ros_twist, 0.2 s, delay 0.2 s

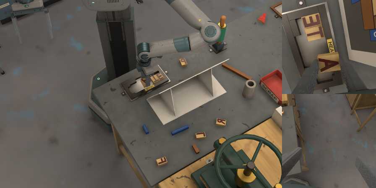R 489 -278 1400, 52 9 -85, 18 -98 0, 128. L 411 204 940, 1 -1 -100, 90 44 0, 49. Base. Camera 1621 287 2682, -54 -5 -84, -2 100 -5

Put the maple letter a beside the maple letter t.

right_twist: {linear: {x: 0.002, y: 0.000, z: -0.001}, angular: {x: 0.00, y: 0.00, z: 0.00}}
right_gripper: {position: 0.128}
left_twist: {linear: {x: -0.007, y: 0.002, z: -0.048}, angular: {x: 0.00, y: 0.00, z: 0.00}}
left_gripper: {position: 0.039}
cmd_vel: {linear: {x: 0.000, y: 0.000}, angular: {z: 0.00}}
